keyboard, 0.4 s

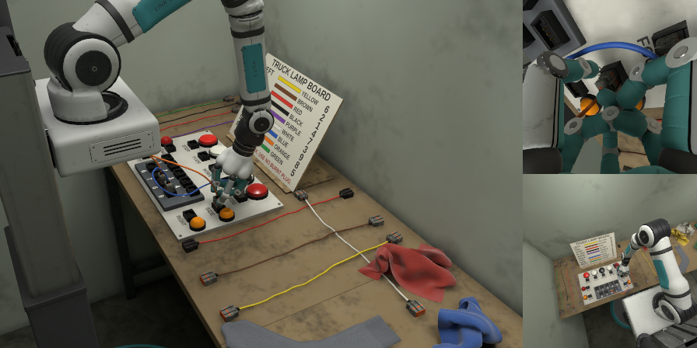R -104 839 1204, -40 92 -7, 55 17 -82, 27, tips 0 -34 146, 24 -9 107, -4 -5 133, -14 20 147, 20 7 93. Base. Camera 894, 0 54 84, 100 -1 0

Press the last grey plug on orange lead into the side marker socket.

> d2 r15 w1 thumb 0 -1 1
